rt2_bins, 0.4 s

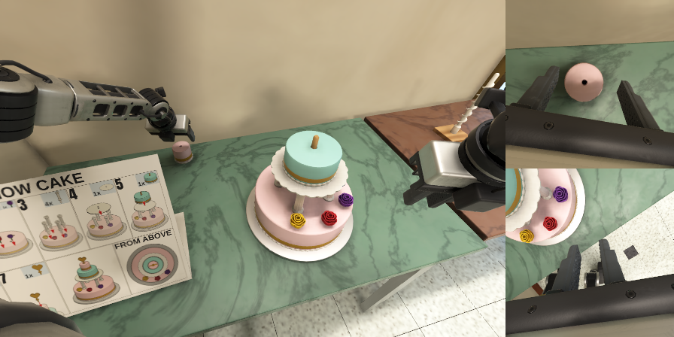R 409 -158 280, 29 5 -96, 18 -98 0, 25. L 616 438 94, 48 14 -87, 28 -96 0, 76. Base. Head 18 46. Camera 117 25 577, 66 21 -72, 31 -95 0

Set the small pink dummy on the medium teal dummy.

0 128 128 128 128 128 128 197 129 131 123 128 128 128 79 128 128 128 128 128
